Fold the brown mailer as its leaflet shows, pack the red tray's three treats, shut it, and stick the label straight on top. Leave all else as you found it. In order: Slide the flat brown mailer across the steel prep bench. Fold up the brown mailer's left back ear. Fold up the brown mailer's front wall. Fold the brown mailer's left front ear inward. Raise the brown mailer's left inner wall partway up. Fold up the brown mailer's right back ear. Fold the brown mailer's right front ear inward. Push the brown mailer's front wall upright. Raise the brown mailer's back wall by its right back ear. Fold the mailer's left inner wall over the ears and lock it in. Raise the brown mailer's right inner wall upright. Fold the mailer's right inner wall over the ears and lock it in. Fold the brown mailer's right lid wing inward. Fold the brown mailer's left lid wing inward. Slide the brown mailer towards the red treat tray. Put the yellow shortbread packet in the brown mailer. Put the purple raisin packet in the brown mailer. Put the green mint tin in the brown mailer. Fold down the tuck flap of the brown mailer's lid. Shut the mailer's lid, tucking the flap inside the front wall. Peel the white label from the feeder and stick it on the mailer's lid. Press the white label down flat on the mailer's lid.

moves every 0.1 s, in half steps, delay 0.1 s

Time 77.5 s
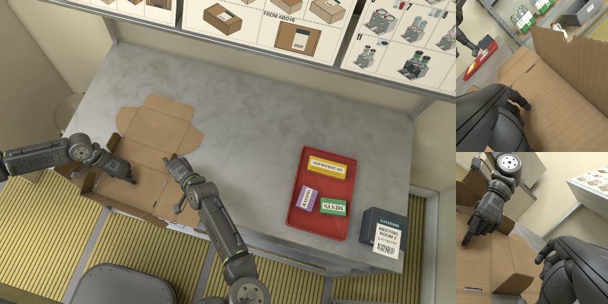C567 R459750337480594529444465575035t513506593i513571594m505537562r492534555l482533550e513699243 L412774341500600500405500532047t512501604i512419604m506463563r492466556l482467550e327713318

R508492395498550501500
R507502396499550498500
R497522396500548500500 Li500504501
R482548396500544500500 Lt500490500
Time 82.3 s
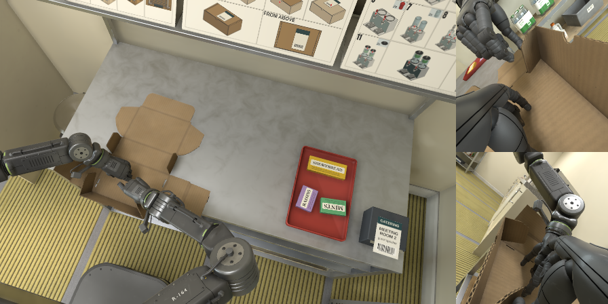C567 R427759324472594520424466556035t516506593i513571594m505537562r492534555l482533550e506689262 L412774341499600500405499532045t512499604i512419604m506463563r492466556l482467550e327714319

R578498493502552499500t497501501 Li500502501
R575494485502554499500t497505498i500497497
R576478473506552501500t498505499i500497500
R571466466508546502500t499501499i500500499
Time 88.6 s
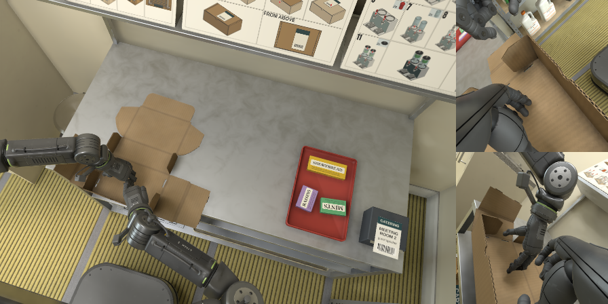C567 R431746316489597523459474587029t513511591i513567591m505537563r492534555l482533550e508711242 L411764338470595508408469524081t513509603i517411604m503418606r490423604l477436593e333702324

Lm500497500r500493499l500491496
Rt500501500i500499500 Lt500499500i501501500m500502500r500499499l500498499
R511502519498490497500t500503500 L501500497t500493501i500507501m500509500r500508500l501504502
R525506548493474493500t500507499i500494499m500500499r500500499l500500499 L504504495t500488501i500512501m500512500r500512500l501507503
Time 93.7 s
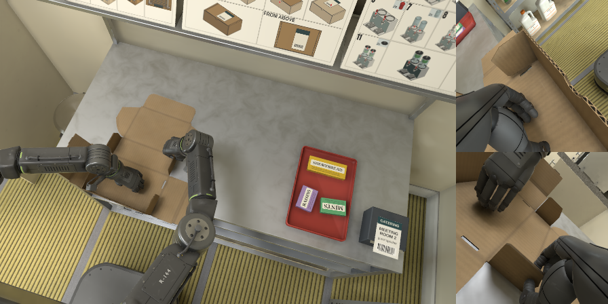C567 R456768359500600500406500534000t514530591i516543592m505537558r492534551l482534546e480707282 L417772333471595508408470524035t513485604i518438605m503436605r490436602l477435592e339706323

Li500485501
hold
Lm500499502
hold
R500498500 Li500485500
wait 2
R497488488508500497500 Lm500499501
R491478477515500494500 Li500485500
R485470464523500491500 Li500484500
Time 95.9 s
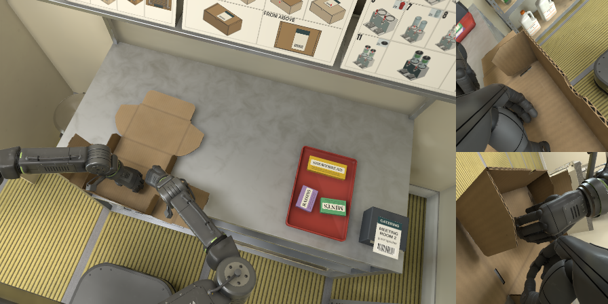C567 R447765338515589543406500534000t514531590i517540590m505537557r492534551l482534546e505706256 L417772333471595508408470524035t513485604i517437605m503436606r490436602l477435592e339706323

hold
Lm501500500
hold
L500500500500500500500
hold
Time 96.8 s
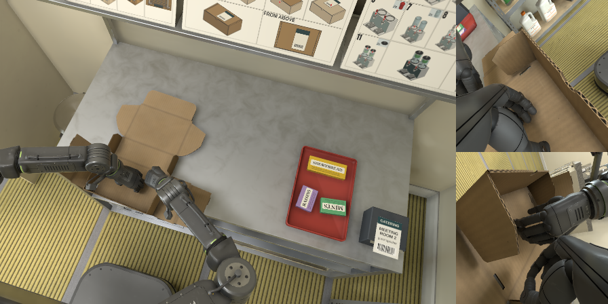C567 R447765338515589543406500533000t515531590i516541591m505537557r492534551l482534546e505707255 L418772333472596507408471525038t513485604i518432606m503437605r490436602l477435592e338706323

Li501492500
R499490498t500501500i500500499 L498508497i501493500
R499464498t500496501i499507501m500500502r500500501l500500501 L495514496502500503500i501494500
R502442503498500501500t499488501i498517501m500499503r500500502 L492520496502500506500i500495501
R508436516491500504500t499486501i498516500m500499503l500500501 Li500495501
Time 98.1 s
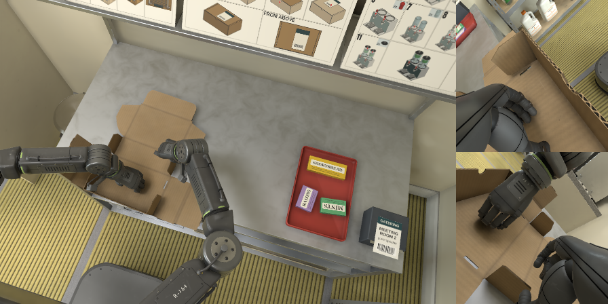C567 R456755353503599509406500535022t514516591i513563592m505536562r492534555l482533549e496702271 L418772333472596508407471524037t513485604i518434605m503437605r490436602l477435592e339707323

R503554512492502503500
R499562503497502499500 Li501500501
R500554500e480520509
R499536498e487510506 Li502501501
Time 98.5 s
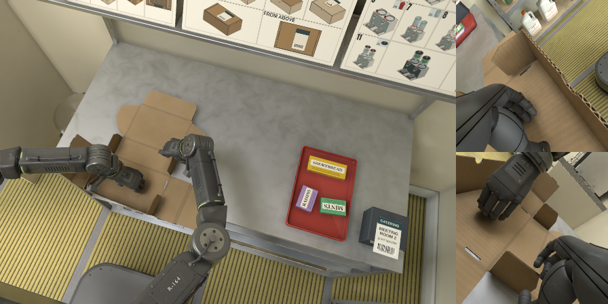C567 R457763355501600504406499535022t514515591i513563592m505536561r492534555l483533550e489705276 L418772333472596508407471524037t513485604i517434605m503437605r490436602l477435592e339707323

hold
R498512497m500501503
hold
Li500498501
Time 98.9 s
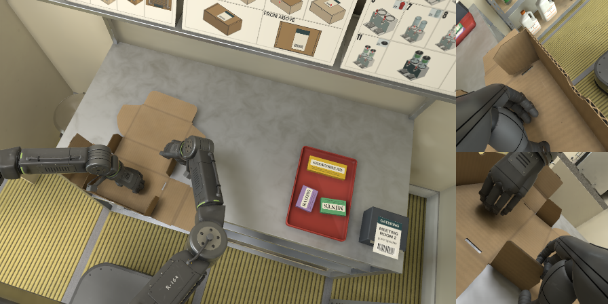C567 R457766356501600504406500535022t514515591i513563592m505537560r492534555l483533550e488706277 L418772333472596508408470524035t513485604i519438605m503437605r490436602l477435592e339707323

Rm500500503 Li499498501
Li499497501
Rm499500503
Rm499500503
hold
Rt500504500i500497500m500500502 Li499496502
Rt500505500i500495500m501500501 Lm501499500
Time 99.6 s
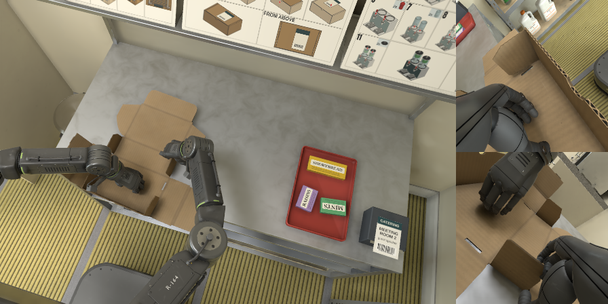C567 R457766356501600504406500535022t514515591i513563592m505536562r492534555l483533550e488706277 L418772333471596508408470524035t513485604i518438605m503437605r490436602l477435592e339707322

Rm501500500
Ri500495500 Li499495501
Rt500502500i500495500 Lm499500500
Ri501495500 Li499494500m499500500
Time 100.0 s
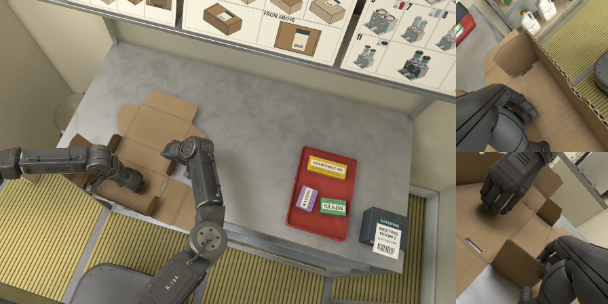C567 R457766356501600504406500535014t514520591i514558592m505536561r492534555l483533550e488706277 L418772333471596508408470524035t513485604i518439606m504436605r490436602l477435592e339707323

Rt501503500i501495500
Rt501503499i501495500 Li499494500
Rt500504499i500495500
Ri500495500 Li499494501
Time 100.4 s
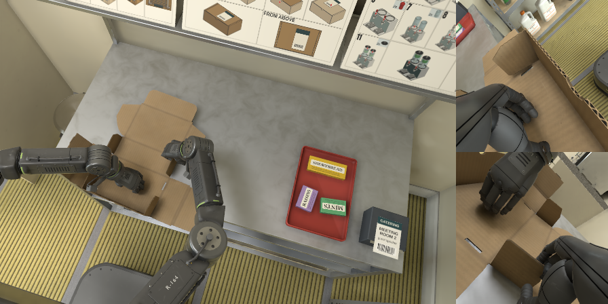C567 R457766356501600504406500535008t515523591i515552592m506536561r492534555l483533550e488706277 L418772333471596508408470524035t513485604i518438605m503437605r490436602l477435592e339707322

Rt500503500i501495500
Rt500503500i500500499
Rt500503500i500500499 Li499494501
Rt500504500 Li499493501
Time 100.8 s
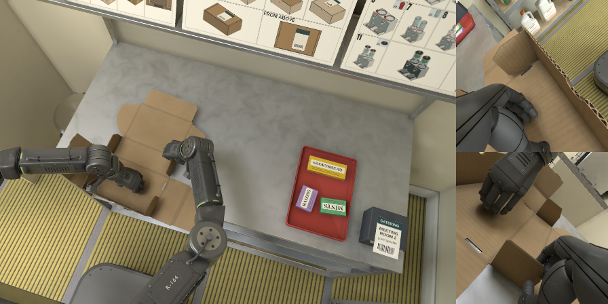C567 R457766356501600504406500535002t515527590i516548592m506536561r492534555l483533550e488706277 L418772333471595508408470524035t513485604i518438605m503437605r490436602l477435592e339707322

Rt500504500 Lm501500500
Rt500504500
Rt500504500
Rt500504500
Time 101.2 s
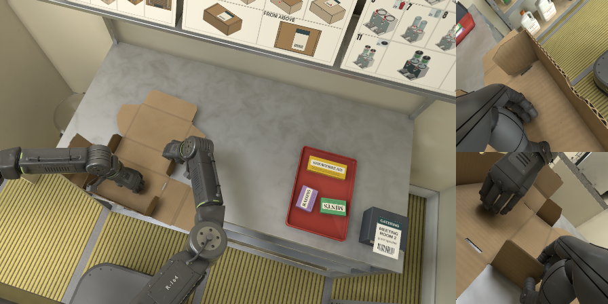C567 R457766356501600504406500535000t515532590i515549592m506536561r492534555l483533550e488706277 L418772333471595508408470525035t513485604i518437605m504437605r490436602l477435592e339707323

Rt500504500 Lm499500500
Rt500500499i500498499
Rt501501498i501496498m500501500r500500499l500500499
Rt501502497i501495497m500500498r500500497l500500498 Li498492501
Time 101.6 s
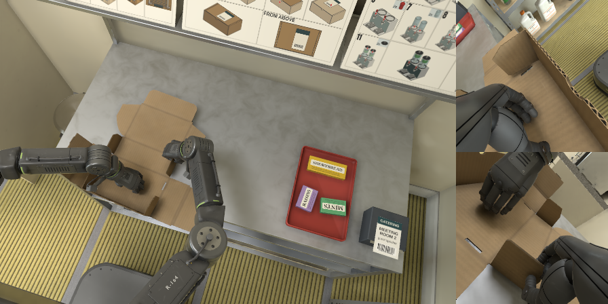C567 R457766356501600504406500535000t514535590i515549592m506536561r492534555l483533550e488706277 L418772333471595508408470525035t513485604i518437605m503437605r490436602l477435592e339707323

Rm500500497
Rt500503498i501496498l501500498
Rt500503499m500500497r499500498l501500498
Rr499500498
Rm500500497r500500498l500500498 Li499492501
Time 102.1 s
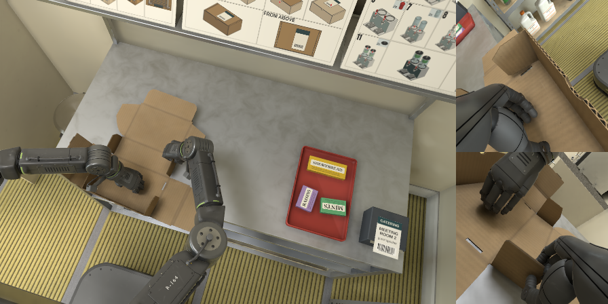C567 R457767355501600504406500535000t515535589i516547590m506536557r492534552l483533547e488706277 L418772333471595508408470525035t513485604i517437605m503437605r490436602l477435592e339707322

Rr500500498l500500498
hold
Rm500501499r500501498l500501499
hold
R495498493505500497500
R489490481514502493500
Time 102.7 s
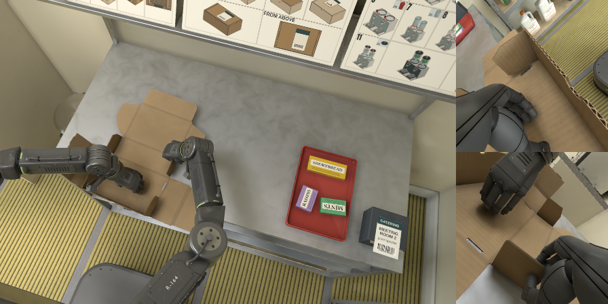C567 R457767355501600504406500535000t515535589i516547591m506537553r492535548l482534544e488706277 L418772333471595508408470525035t513485604i517437605m503437605r490436602l477435592e339707322

R481484469522504490500m500501499r500501499l500501499 Li500491502
R478482461527504489500
R477484455528502491500
R476488454528500491500
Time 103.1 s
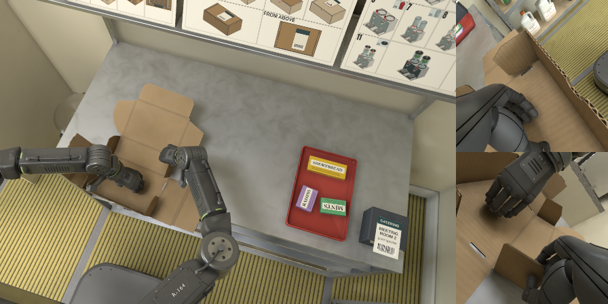C567 R455764351507599515407501537000t514534589i516547591m506538552r492536548l482535543e495705271 L418772333471596508408470525035t513485604i518438606m503437605r490436602l477435592e339707323

R476494454527498489500
R475498452527498489500t502504498i500497499r499501499
R475504452527498489500 Li499490500
R475510452528498491500
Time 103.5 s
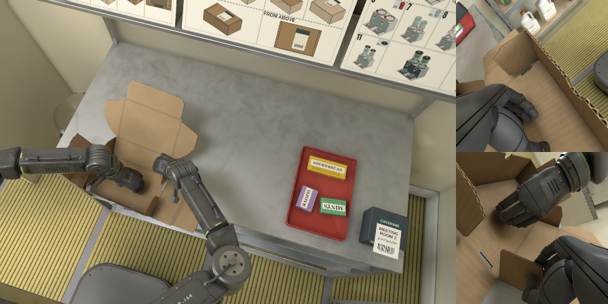C567 R452762345513594530407501537000t514534590i516546591m506539552r491536547l482535543e502704263 L418772333471596508408470525035t513485604i518438606m503437605r490436602l477435592e339707323

R476516454528498491500t503505497i500498499
R475522456527498489500m500499501
R479520466522500493500e509520470
R486516480
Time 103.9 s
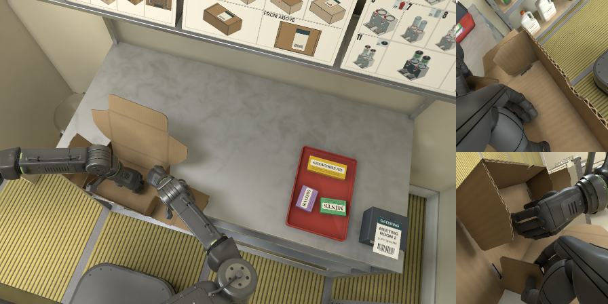C567 R448764338518588544407501537000t514533590i516546591m506539551r491536547l482535543e505705256 L418772333471595508408470524035t513485604i518437605m503437605r490436602l477435592e339707322

hold
Li499490501
hold
hold
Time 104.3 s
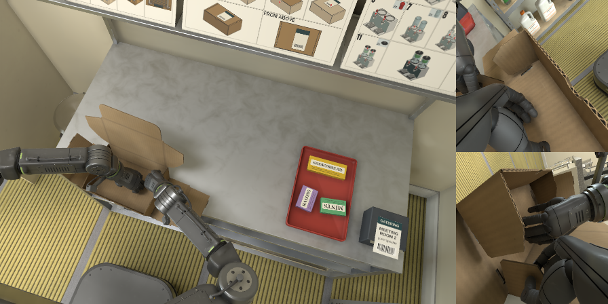C567 R447765336519586548407500537000t515533590i516546591m506539552r491536547l482535543e506707253 L418772333471595508408470524035t513485604i518437605m503437605r490436602l477435592e339707323

R498508497t502508496i501497499
R497512495t503513492i502492496m500499502r500499501l500500501
R495516493t504518487i503487491
R497518492t504519487
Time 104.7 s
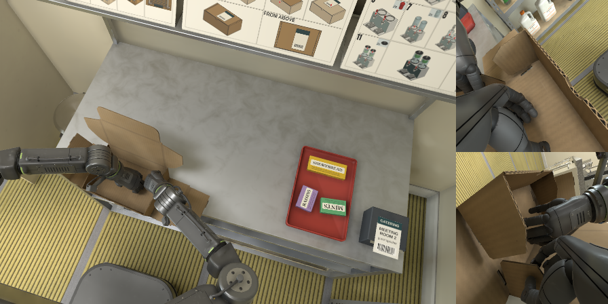C567 R447765336519585548407500537000t515533590i518546591m506538552r491536548l482535543e506707253 L418772333471595508408470525035t513485604i517437605m503437605r490436602l477435592e339707323

Ri501486490m500499501r500501499l500500499
hold
hold
R499510503 Li500489500
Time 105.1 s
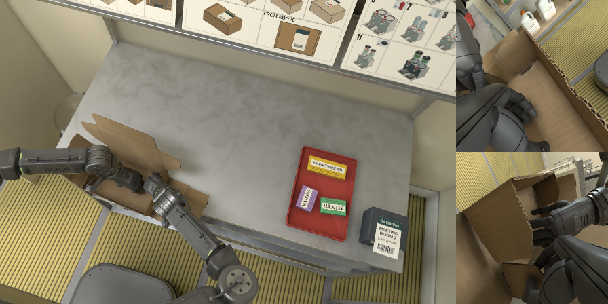C567 R446766334519585548407500537000t513533590i516545591m506539551r491536547l481535543e506708252 L417772333471595508408470524035t513485604i517437605m503437605r490436602l477435592e339707323

hold
Li500489501
L494510502
L494500502
L489474505502498499500i500490501
L482436512499496491500
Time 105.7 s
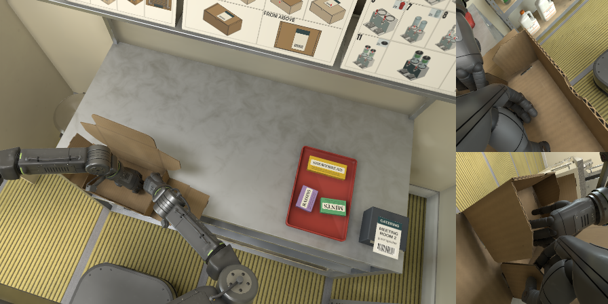C567 R446766334520585548407500537000t513533590i516545591m506539551r491536547l481535543e506708252 L417772333471595508408470524036t513485604i517435606m503437605r490436602l477435592e339707323

L474396518498494482500i500497500
Rt506520486i503487491 L466372521496494476500i500507499
L458364524496494473500i500509499e418450500
L449364525495494472500e413452494
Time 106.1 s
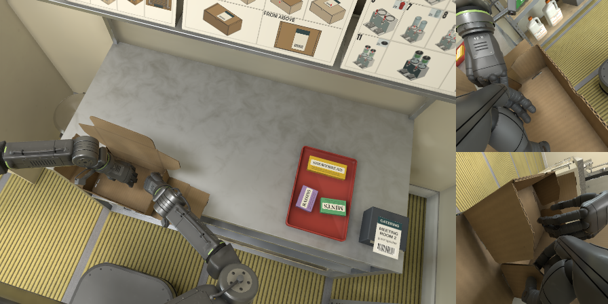C567 R446766335520585548407500537000t514533590i516545591m506539551r491536547l481535543e506708252 L414759335478597506405477522039t513485604i518430606m503437605r490436602l477435592e330702324

L430380526496492469500i500503500e397462481
L404406527495492467500e381474465
L378434527495492467500i500501500
L361458527494492470500
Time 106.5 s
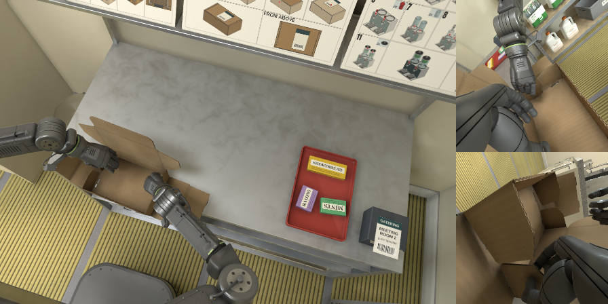C567 R446766335519585548407500537000t514533590i516545591m506539551r491536547l481535543e506708252 L404739339495600504402494518036t513485604i518436605m503437605r490436602l477435592e314695321

L354474527494494470500
L353482525495494472500
L353492525494494470500t500506500i500494500m500494500r500494500l500495500
L354504527494492470500t500508500i500492500m500492500r500492500l501494500
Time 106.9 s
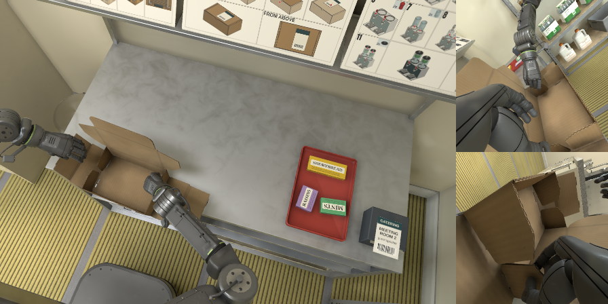C567 R446766335520585548407500537000t514533590i516545591m506539551r491536547l481535543e506708252 L382733344512599501402512515036t513485604i518437605m503437605r490436602l477435592e293695309

L367532533493492468500
L392570537495492467500l500497500
L422604541496492469500l499497500e493536478
L445626540497492471500e515554497
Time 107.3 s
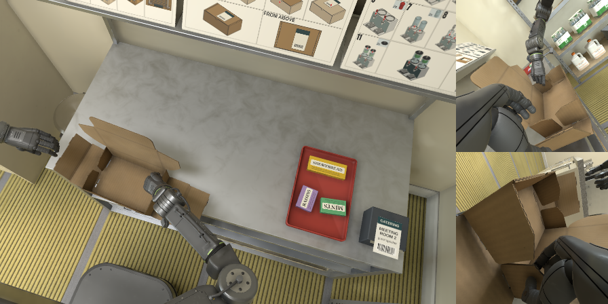C567 R446766335520585548407500537000t514533590i516545591m506539551r491536547l481535543e506708252 L361737349530595498405530510051t513492604i518429605m503429605r490428602l478428592e281695297

L464612532496492476500e523554506
L481574518
hold
hold
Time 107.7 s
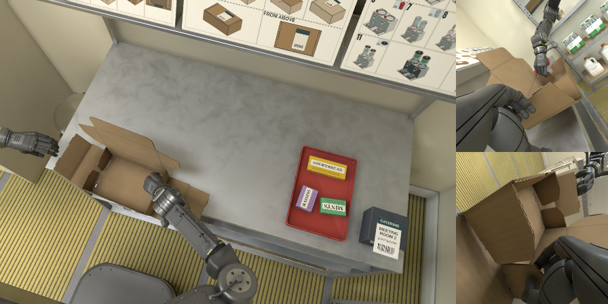C567 R446766335520585548407500537000t514533590i516545591m506539551r491536547l481535543e506708252 L354754355544590497411544505051t513493604i518429605m503429605r490428602l477426592e283703297

hold
hold
L516516492
L531530481t500501500i500499500m500499500r500499500
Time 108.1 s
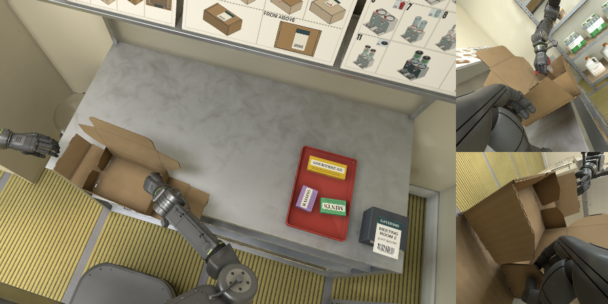C567 R446766335520585548407500537000t514533590i516545591m506539551r491536547l481535543e506708252 L354756355545590498411545505051t513493604i518429605m503429605r490428602l477426592e284704297

L540526477502502499500
L543508478501502497500t500500501r499500500
L549488479500502493500r500501500
L557478478499504488500r500501500
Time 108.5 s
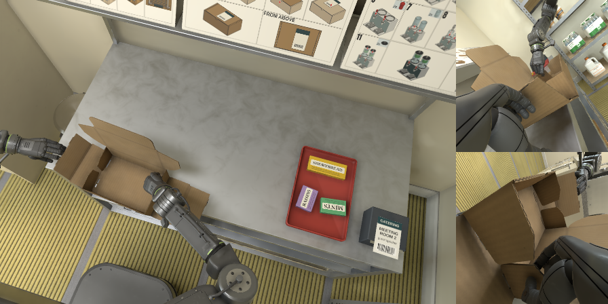C567 R446766335520585548407500537000t514533590i516545591m506539551r491536547l481535543e506708252 L360759352545589498411545506053t513493605i518428605m503428605r489428602l477426592e285706297

L565476475499506488500r501500500
L568480475499506491500i500501500m500501500l500501500
Rt507520485i503487492 L567486474499506491500t500497500i500503500e516510513
L564490476499504488500t501489499i500506500m500503500r500501500l500501500e518514512
